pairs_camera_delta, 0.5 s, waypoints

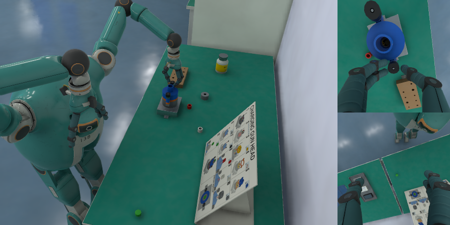R -252 48 978, -3 77 64, 47 -55 69, 126, tips 0 -75 146, 12 74 147, -12 74 147. L 20 -163 1645, -3 77 64, -83 -37 41, 27, tips 0 24 145, 12 -21 146, -12 -20 146. Base. Camera 1067, 3 -77 -64

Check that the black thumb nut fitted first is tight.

R: position x=+0 y=+0 z=+0 | L: position x=+0 y=-9 z=-8 rotation rx=+0.0 ry=-0.2 rz=-0.1 grip=+5 thumb thumb_x=+0 thumb_y=+1 thumb_z=+1 index index_x=+0 index_y=-4 index_z=+1 middle middle_x=+0 middle_y=-5 middle_z=+1
